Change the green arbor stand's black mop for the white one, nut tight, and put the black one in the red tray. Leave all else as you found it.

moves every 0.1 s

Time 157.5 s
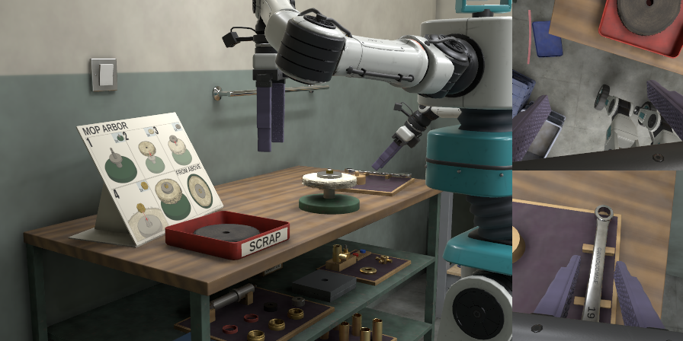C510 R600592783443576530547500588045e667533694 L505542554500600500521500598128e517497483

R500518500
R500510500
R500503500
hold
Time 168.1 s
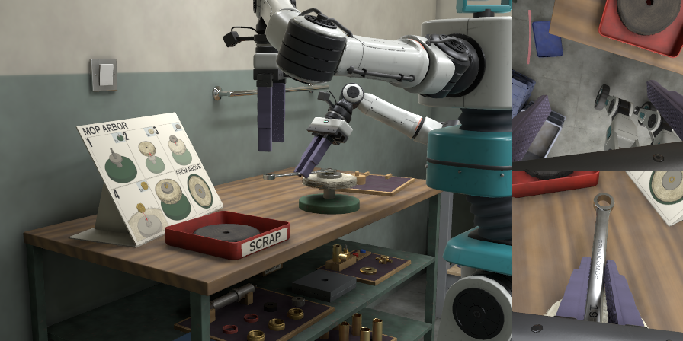C510 R527577668445576466449502586019e631554675 L505542554500600500521500598128e517497483

R497501503501500501500
R499501498501496501500
R494501492502496501500
R488499485501497501500
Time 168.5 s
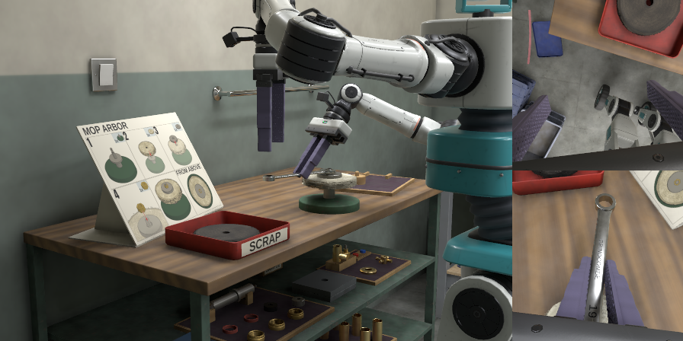C510 R525578666447577465445500584019e630553675 L505542554500600500521500598128e517497483

R484495483
R486489486
R494477496500502500500
R504467509500506501500
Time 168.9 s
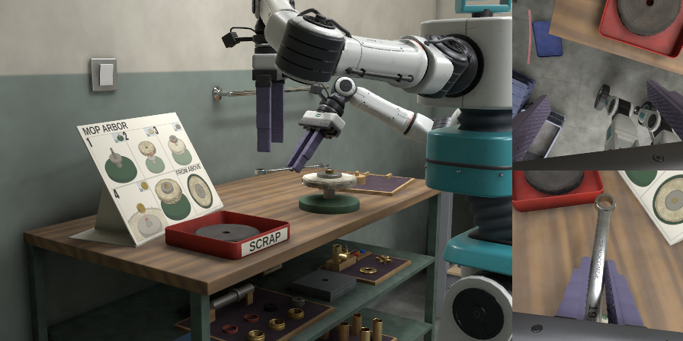C510 R521570663446577466447500585019e625552674 L505542554500600500521500598128e517497483

R518476530500509501500e516494515
R528492546499511500500e530499517
R534501554499513500500e536502515
R534501554500513500500e536502512
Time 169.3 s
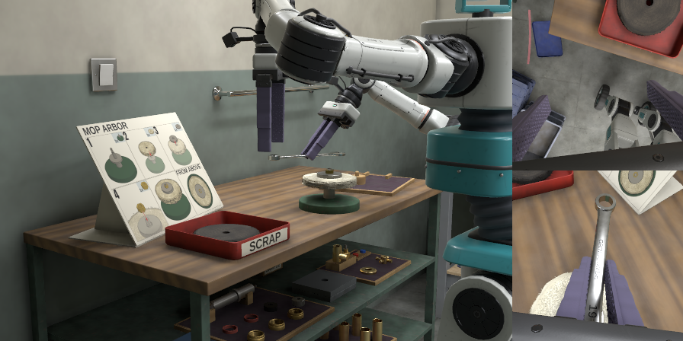C510 R534567683440576476463500593019e636551680 L505542554500600500521500598128e517497483

R534500554500513500500e533499511
R534501554500514499500
R535501554500514499500
R535501554500513500500
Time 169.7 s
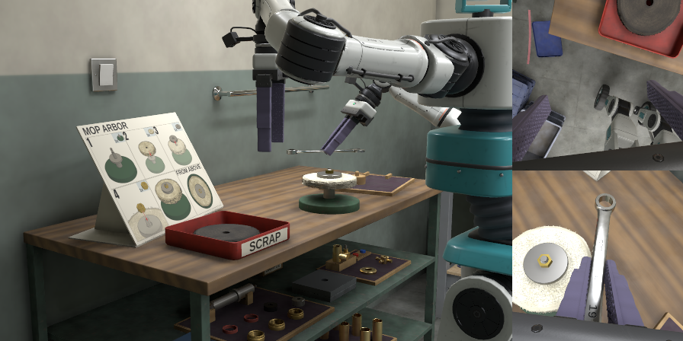C510 R549567706437576488482501598019e650550684 L505542554500600500521500598128e517497483

R535501554500513500500
R535501554501514500500
R534500554501514500500
R535500554500514499500
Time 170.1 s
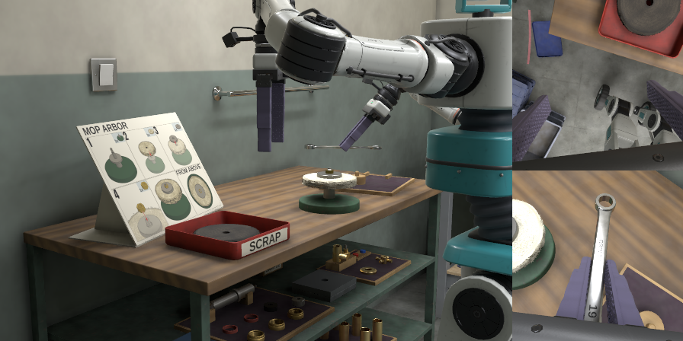C510 R565567730435576501503501600019e660548686 L505542554500600500521500598128e517497483

R535501554500513499500
R535501554501513500500e515489506
R536500554501514500500
R536500554500514500500
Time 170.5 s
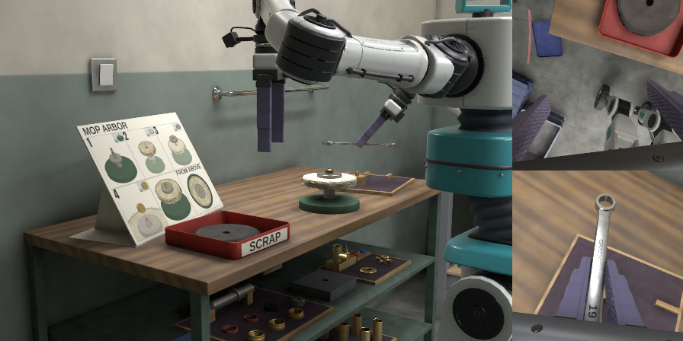C510 R580568753437576514523501597019e666543689 L505542554500600500521500598128e517497483

R535505554500514500500
R535510553501514500500
R532520547501512499500
R527527541501510499500
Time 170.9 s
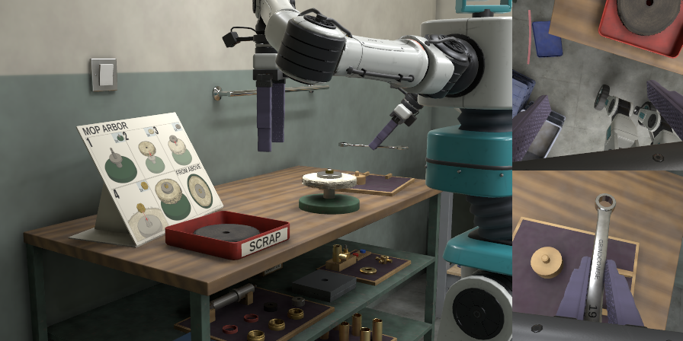C510 R595574775441577525540501592019e666539691 L505542554500600500521500598128e517497483

R519527531501508500500
R513521520501506500500
R507512510
hold
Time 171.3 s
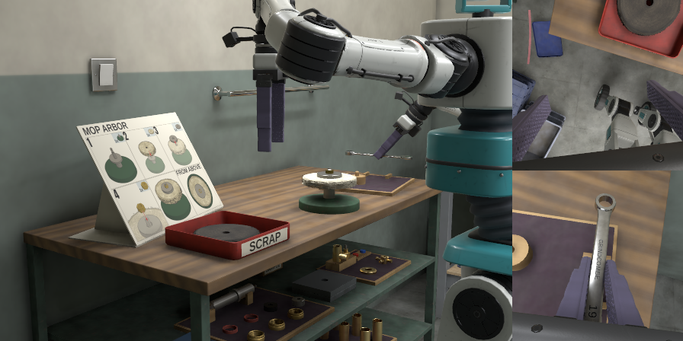C510 R600582783443576530546500589019e663538692 L505542554500600500521500598128e517497483

hold
hold
hold
hold
R500513500500501500500
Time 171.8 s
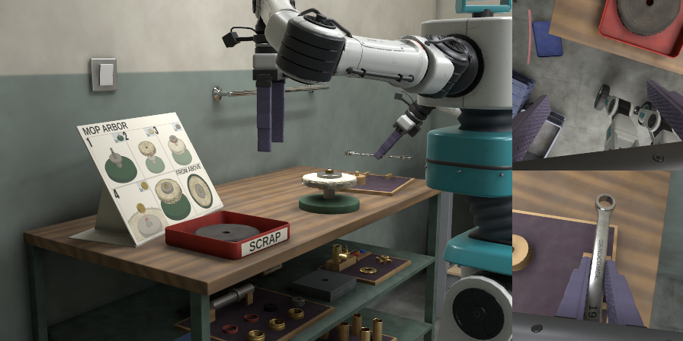C510 R600582783443576530547500589019e663538692 L505542554500600500521500598128e517497483

R500527500
R500529500
R500522500
R500516500
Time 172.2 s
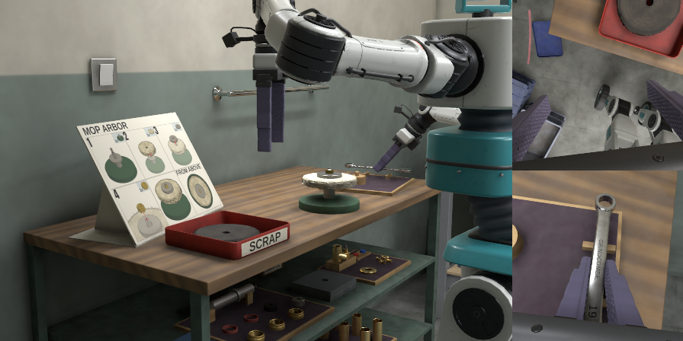C510 R600594783443576530547500588019e661541691 L505542554500600500521500598128e517497483

R500513499
R500507500
R500502500500500499521
hold
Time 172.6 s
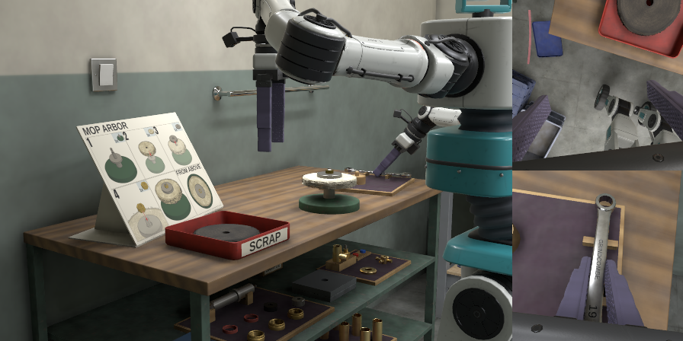C510 R600597783444577530547500588019e660541690 L505542554500600500521500598128e517497483

hold
hold
hold
hold
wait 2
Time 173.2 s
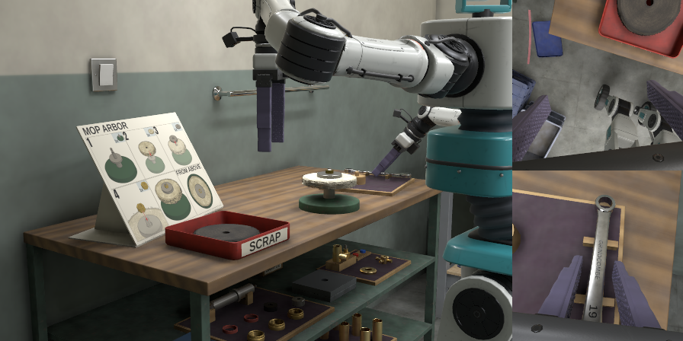C510 R600597783444577530547500588040e660541690 L505542554500600500521500598128e517497483

R500485499
R500467497500500500540
R502455491500500501540e522496501
R502453483500500500540
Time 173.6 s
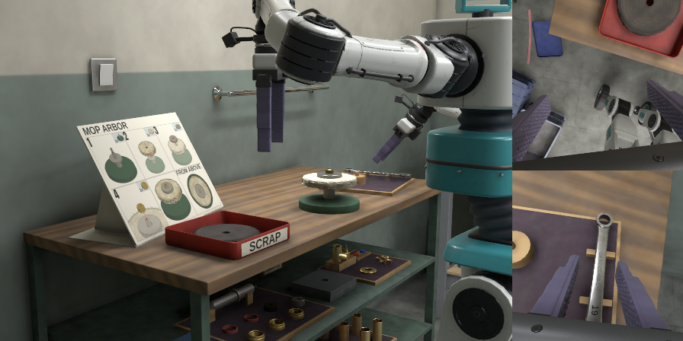C510 R601582780444577531547500588059e665540690 L505542554500600500521500598128e517497483

R502452478499499500540
R502454478499499500530
R502463482
R501473487
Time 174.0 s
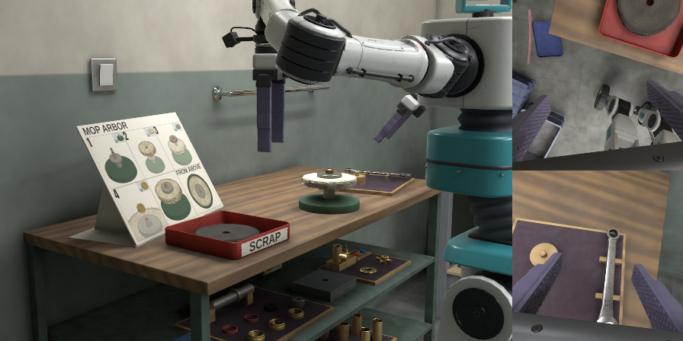C510 R601564771444577530547499588100e674539690 L505542554500600500521500598128e517497483

R500486493
hold
hold
R500500500
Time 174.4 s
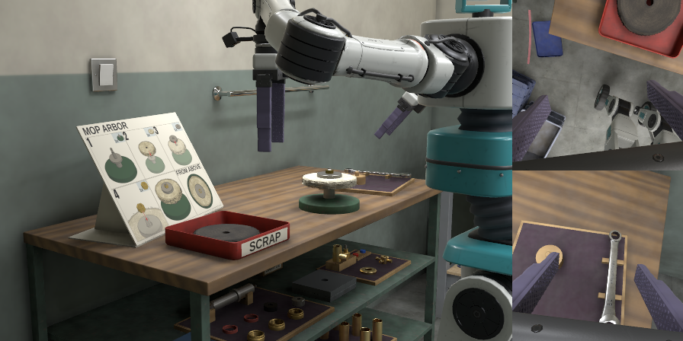C510 R601562770444577530547500588100e674538690 L505542554500600500521500598128e517497483

hold
hold
hold
hold
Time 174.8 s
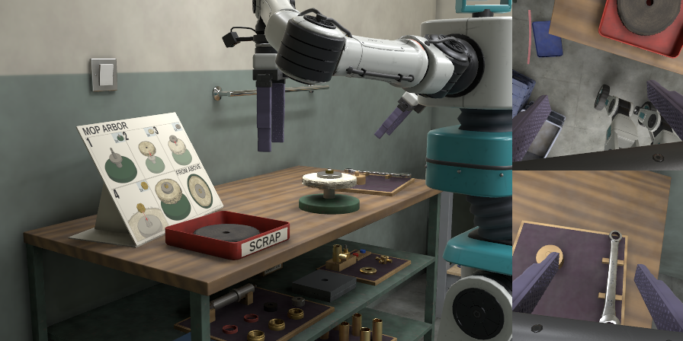C510 R601562770444577530547500588100e674538690 L505542554500600500521500598128e517497483

hold
hold
hold
hold
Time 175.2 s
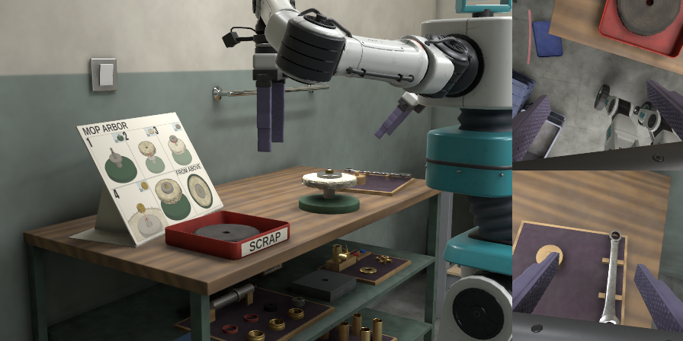C510 R601562770444577530547500588100e674538690 L505542554500600500521500598128e517497483

done
